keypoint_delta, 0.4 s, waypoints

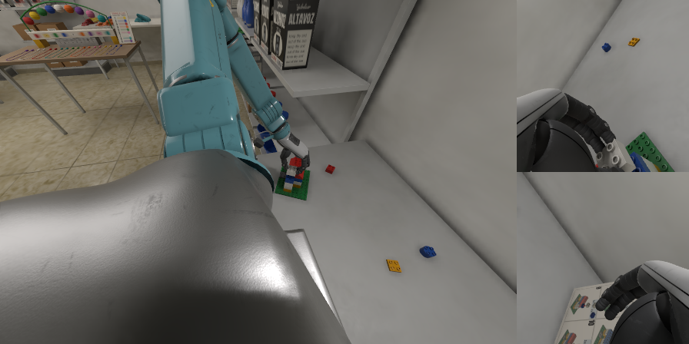R 449 346 -289, 0 100 0, 88 0 48, 51, tips 15 14 124, 21 80 125, 4 79 125. L 120 450 413, 0 100 0, -96 0 28, 26, tips 15 -27 124, 24 -67 125, 7 -67 125. Base. Head 78 49. Camera 583, 0 75 66, 100 0 0

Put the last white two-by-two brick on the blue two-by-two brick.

R500500500496500498504500502t500499500i500500500m500500500 L499519500518501496488501504t502474491i498513496m499514495 B500500500
